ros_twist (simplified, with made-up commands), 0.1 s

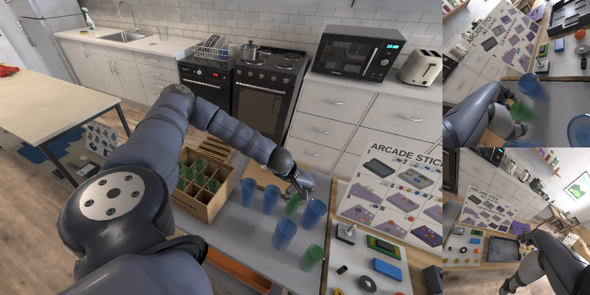R 451 -217 1270, 0 0 -100, 100 0 0, 96, tips 15 -12 123, 21 106 124, 4 106 125, -13 107 122, -28 104 102. L 526 215 910, 0 0 -100, -93 36 1, 33, tips 15 -14 124, 15 -80 125, 6 -43 74, -10 -40 66, -21 -39 60. Base. Head 54 42. Camera 100 68 1473, 43 60 -67, 81 -58 0

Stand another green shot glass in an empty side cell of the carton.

right_twist: {linear: {x: 0.000, y: 0.000, z: 0.000}, angular: {x: 0.00, y: 0.00, z: 0.00}}
right_gripper: {position: 0.096}
right_thumb: {thumb_x: 0.000, thumb_y: 0.000, thumb_z: 0.000}
right_index: {index_x: 0.000, index_y: 0.000, index_z: 0.000}
right_middle: {middle_x: 0.000, middle_y: 0.000, middle_z: 0.000}
right_ring: {ring_x: 0.000, ring_y: 0.000, ring_z: 0.000}
right_little: {little_x: 0.000, little_y: 0.000, little_z: 0.000}
left_twist: {linear: {x: -0.001, y: -0.002, z: -0.004}, angular: {x: 0.00, y: 0.00, z: 0.00}}
left_gripper: {position: 0.033}
left_thumb: {thumb_x: 0.000, thumb_y: 0.000, thumb_z: 0.000}
left_index: {index_x: 0.000, index_y: 0.000, index_z: 0.000}
left_middle: {middle_x: 0.000, middle_y: 0.000, middle_z: 0.000}
left_ring: {ring_x: 0.000, ring_y: 0.000, ring_z: 0.000}
left_little: {little_x: 0.000, little_y: 0.000, little_z: 0.000}
cmd_vel: {linear: {x: 0.000, y: 0.000}, angular: {z: 0.00}}
head: {pan: 0.00, tilt: 0.00}
